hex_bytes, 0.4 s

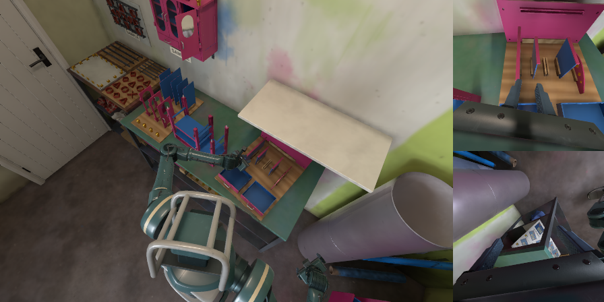R 437 1145 51, 24 91 34, -78 39 -50, 110. L 153 1076 585, 54 69 48, 57 12 -81, 29. Base. Camera 1234, 3 86 51, 100 -3 0

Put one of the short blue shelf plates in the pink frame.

800800800800800800000B1686DA4F81E5455E3BD0800800800
